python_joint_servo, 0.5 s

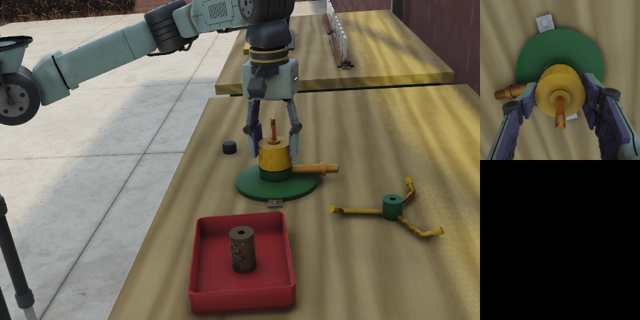R joints -1 104 81 81 77 101 48, 655 -374 72, 0 0 -100, -77 64 0, 55. Torso joints 547. Base. Camera 339 -1166 431, 28 87 -41, 94 -34 -8
arm.servo_j([-0.013, 1.823, 1.413, 1.406, 1.342, 1.764, 0.833])
arm.gripper.move(0.055)
torso.move(0.547)
base.move(0.000, 0.000, 0.000)

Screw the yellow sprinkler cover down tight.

arm.servo_j([-0.009, 1.804, 1.393, 1.406, 1.365, 1.782, 1.923])
arm.gripper.move(0.044)
